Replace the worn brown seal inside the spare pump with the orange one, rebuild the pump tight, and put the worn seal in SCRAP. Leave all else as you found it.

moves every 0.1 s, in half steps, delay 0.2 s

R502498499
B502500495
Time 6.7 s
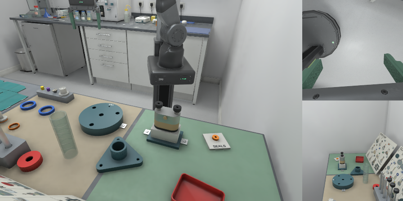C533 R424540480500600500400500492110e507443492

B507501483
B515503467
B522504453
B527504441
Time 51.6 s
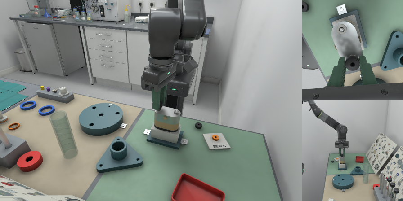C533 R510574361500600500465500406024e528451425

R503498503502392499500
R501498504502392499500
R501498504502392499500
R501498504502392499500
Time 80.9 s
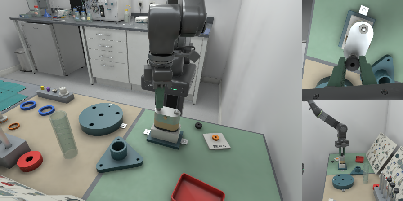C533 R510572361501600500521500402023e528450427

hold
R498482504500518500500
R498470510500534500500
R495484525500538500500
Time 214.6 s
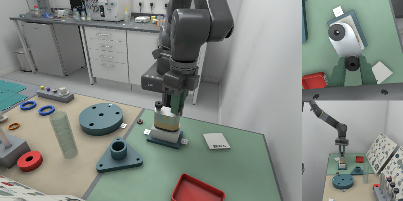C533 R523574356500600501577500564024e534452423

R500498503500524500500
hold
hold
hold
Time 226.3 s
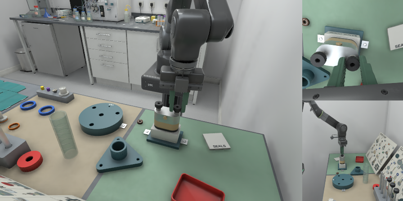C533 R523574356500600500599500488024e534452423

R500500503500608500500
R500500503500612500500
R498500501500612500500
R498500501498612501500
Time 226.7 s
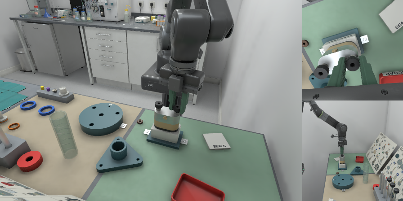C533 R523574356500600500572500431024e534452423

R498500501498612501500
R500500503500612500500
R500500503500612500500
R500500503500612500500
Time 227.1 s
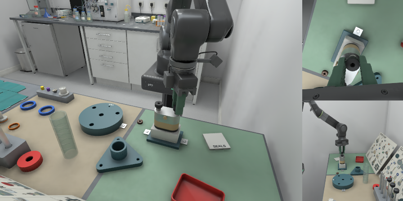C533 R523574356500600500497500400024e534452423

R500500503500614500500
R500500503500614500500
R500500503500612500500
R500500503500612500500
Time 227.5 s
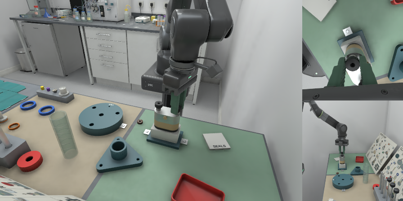C533 R523574356500600500423500436024e534452423

R500500503500612500500
R500500503501612502500
R500500503501612502500
R500500503498612501500
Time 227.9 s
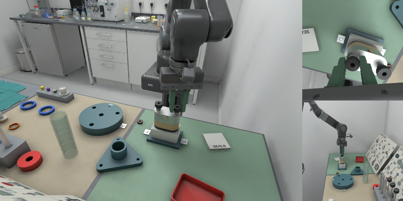C533 R523574356500600500401500514024e534452423

R500500503498614501500
R500500503500614500500
R498500501500614500500
R498500501500614500500
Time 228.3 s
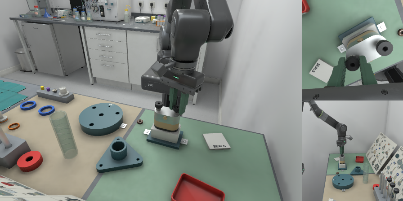C533 R524574356500600500444500583024e534452423

R498500501500616500500
R500498503500616500500
R500498503498614501500
R500498503498616501500
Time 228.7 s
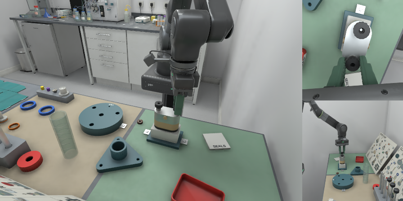C533 R523574356500600501523499597024e534452423

R500498503500614500500
R500498503500606500510
R500498503500570500507
hold
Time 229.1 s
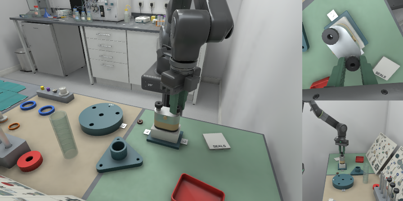C533 R523574357500600501587500549025e534452423

hold
hold
hold
hold
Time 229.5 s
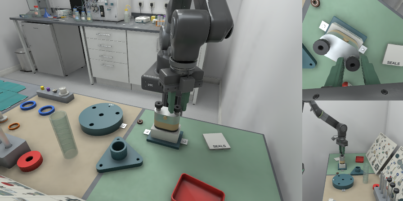C533 R523574357500600501595500530032e534452423

R498500501
hold
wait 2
R500498503500454500500
R500494503500412500500
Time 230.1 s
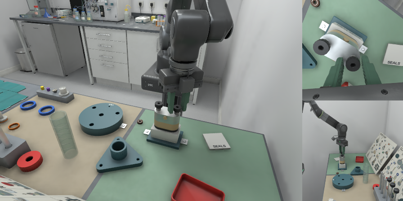C533 R523574356500600501595500530032e534452423

R500476503500420500500
R497458505500446500500
R477462519500458500500
R454476536499462498500
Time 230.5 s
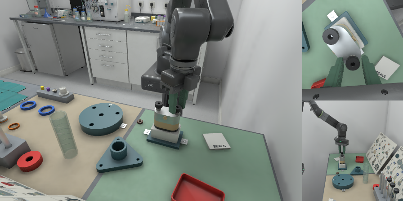C533 R523571356500600501570500572032e534451426

R430492551500462500500
R419504560500462500500
R418520561500462500500
R424538556500462500500
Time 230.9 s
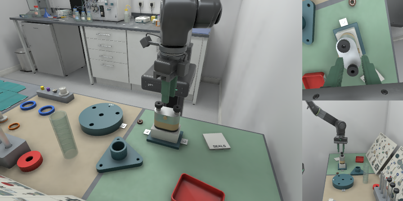C533 R512567365500600500546500589032e528448433

R439562546500460500500
R454580536501460502500
R470592523501460502500
R483592514500462500500
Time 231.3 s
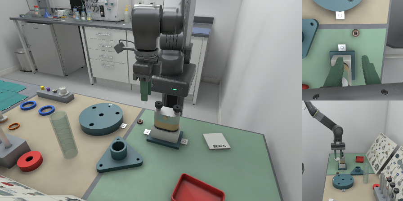C533 R497578375500600500518500598032e522450428

R492576509500462500500
R497552505498464501500
R500526503498478501500
R501508502500492500500
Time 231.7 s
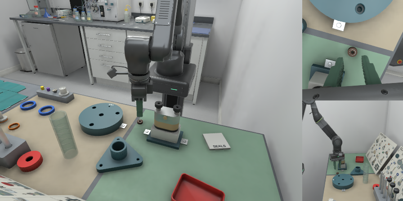C533 R494596378500600500489500599032e518457416

hold
hold
R501518502
R501536502
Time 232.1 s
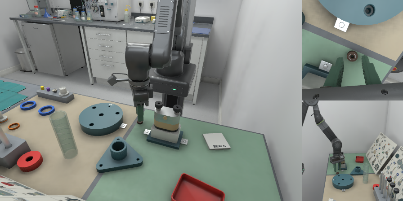C533 R494598378500600500483500598032e518458415

R501532502
R501518502
R500506503
hold
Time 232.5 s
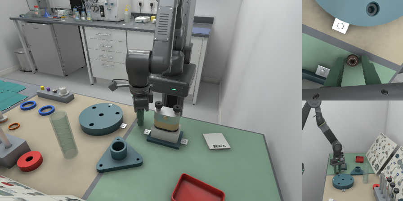C533 R494604378500600500483500599032e517462410

hold
R501500502500500500483
hold
hold
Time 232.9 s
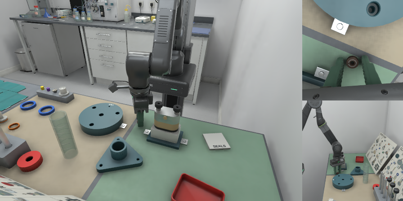C533 R494605378500600500483500599032e517462409

hold
hold
hold
R500498503500500500493
R500498503500500500504
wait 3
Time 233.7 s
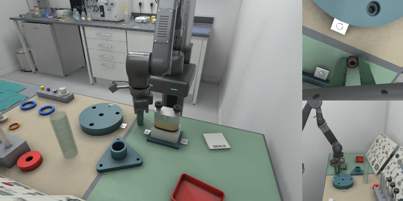C533 R494605378500600501483499599020e517462409

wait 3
R500474500
R502444499
R503416497
R506402492
R512400480
R517404465
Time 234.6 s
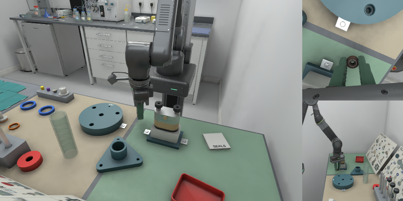C533 R494591377500600500483500599020e520453422

R526416447
R537432432
R543454420
R546472412
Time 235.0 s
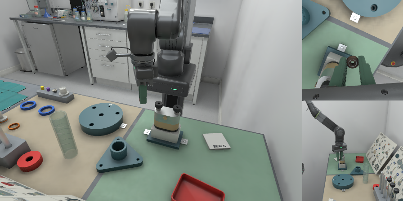C533 R499572368500600500483500599020e524449429

R548490408
R548502408
R548512408497498500500
R548516408
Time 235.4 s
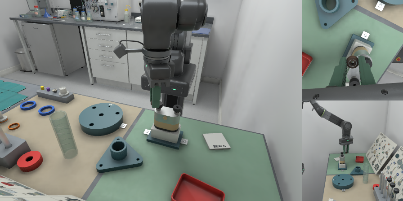C533 R509567349500600501483499598020e528455419

R548520411
R546526412
R545532413
R544538416
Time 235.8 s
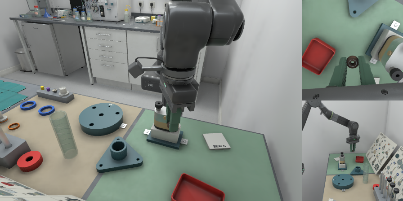C533 R519571328500600500482500598020e533465404

R541550424
R533560436
R521556459
R509544482
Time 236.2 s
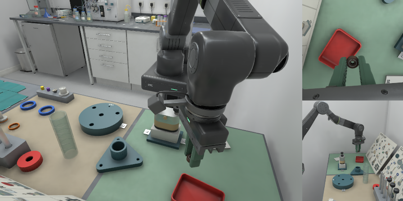C533 R528581310500600500482499598020e538480390

R500524497
hold
hold
hold
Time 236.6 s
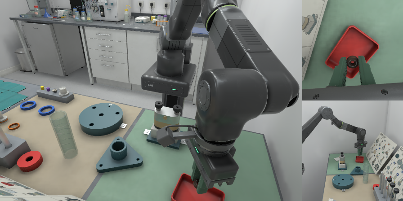C533 R531589306500600500482500598020e539485387

hold
hold
R498496501
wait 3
R498514504
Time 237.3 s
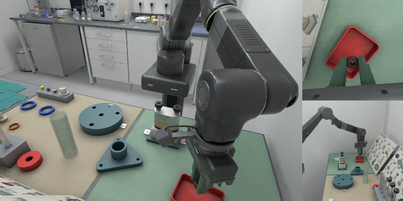C533 R530589306500600500482500598020e539485387

R498530504
R498540501
R498542501
R500542503
R500538503
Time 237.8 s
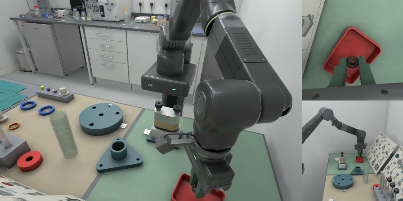C533 R530596306500600500482500598020e539489384

R500526503
R498512501500500500511
hold
R498500501
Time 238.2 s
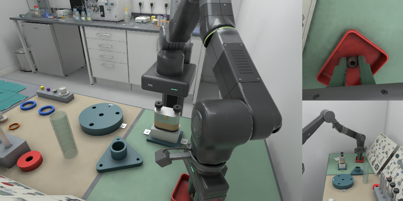C533 R530603306500600500482500598020e539492382

hold
hold
hold
hold
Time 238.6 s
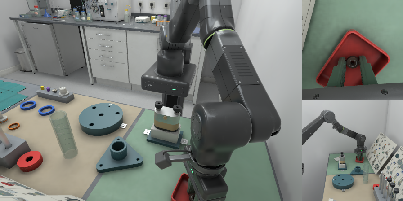C533 R530604306500600500482500598031e539492382

hold
R500474503
R500448503
R500420503
R497404503500500500525
R497402503
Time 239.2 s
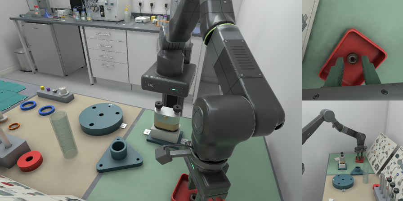C533 R530597306500600500482500598031e539487385

R500418503
R500452503
hold
hold
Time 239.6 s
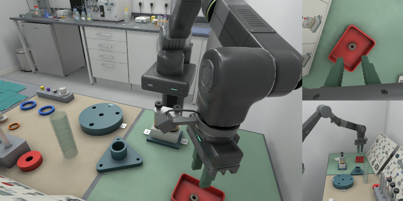C533 R530578306500600500482500598037e538480390

hold
R500498503
hold
hold
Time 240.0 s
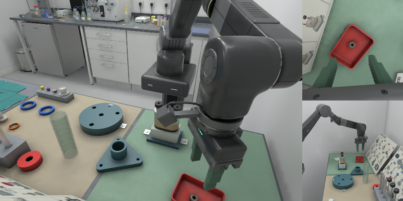C533 R530577306500600500482500598056e538480390

hold
hold
hold
hold
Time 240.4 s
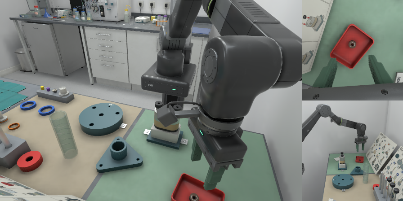C533 R530577306500600500482500598056e538480390

hold
hold
hold
hold
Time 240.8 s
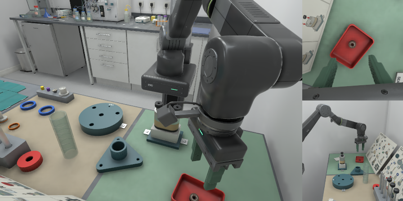C533 R530577306500600500482500598056e538480390

done
